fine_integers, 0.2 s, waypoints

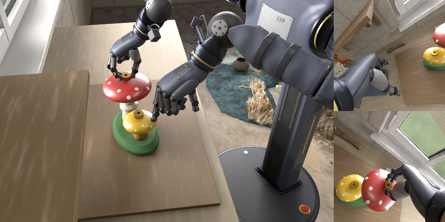R 538 -143 214, 0 0 -100, 90 -43 0, 21, tips 14 29 124, 24 65 125, 6 65 125, -10 43 56, -22 42 51. L 541 140 275, 0 0 -100, -98 18 0, 62, tips 15 7 124, 15 -97 126, 6 -43 74, -10 -40 66, -22 -39 60. Base. Camera 859 674 793, -38 -67 -64, -87 50 -1
53833,-14337,21379,-26515,-16788,11,2095,1419,2911,12392,2362,6466,12472,562,6548,12465,-975,4298,5584,-2188,4159,5063,54125,14028,27458,20151,-24072,-30,6179,1469,664,12441,1454,-9682,12626,641,-4348,7426,-994,-4021,6579,-2169,-3883,5964,0,0,0

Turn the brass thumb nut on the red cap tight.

53897,-14390,21387,-26945,-16088,13,663,2817,6215,10895,2080,4795,11864,554,5112,11820,-985,4320,5576,-2117,4078,5132,54117,13964,27496,20134,-24051,79,6205,1424,687,12442,1372,-9999,12495,569,-4333,7378,-999,-4021,6579,-2128,-3908,5906,-11,2,-9
